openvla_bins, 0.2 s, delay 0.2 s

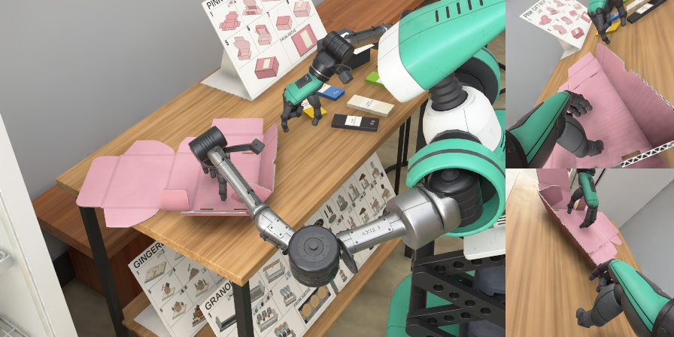R 122 -112 1742, 6 79 62, -96 21 -18, 41, tips 15 9 123, 16 85 125, 6 44 74, -10 40 65, -21 39 59. L -68 38 1604, 5 79 62, 1 62 -79, 62, tips 15 -8 124, 21 -85 126, 4 -86 125, -12 -86 121, -28 -88 109. Base. Camera 1040, -6 -78 -62

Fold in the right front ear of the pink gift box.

128 128 128 128 128 128 102 128 125 127 128 131 127 128 128 129 128 128 129 128 128 128 128 128 128 128 128 128 165 128 128 128 128 128 128 128 128 128 128 128 128 128 128 128 128 128 128
